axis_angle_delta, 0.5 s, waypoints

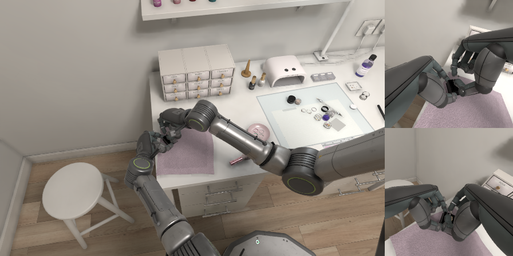R 703 -150 61, 11 22 -97, 95 -30 4, 5, tips 22 40 128, 21 71 130, 8 54 73, -12 52 65, -27 50 59. L 705 -140 32, -16 -69 -71, -97 24 -1, 20, tips 18 -30 148, 17 -82 149, 8 -54 74, -12 -51 67, -26 -50 60. Camera 341 170 818, 33 -45 -83, -81 -59 -1

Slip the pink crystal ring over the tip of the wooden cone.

right position: -0.2 -0.6 1.0; rotation: -0.99 0.10 0.02 0.7; gripper: 0.0; thumb: 0.0 0.9 -0.5; index: 0.2 -1.0 -0.6; middle: 0.0 0.0 0.1; ring: 0.0 0.0 0.1; little: 0.1 0.0 0.1
left position: 0.0 0.0 0.0; gripper: 0.5; thumb: 0.2 -2.7 -0.8; index: 0.4 2.4 -0.7; middle: 0.0 0.1 0.1; ring: 0.0 0.0 0.0; little: 0.0 0.0 0.0
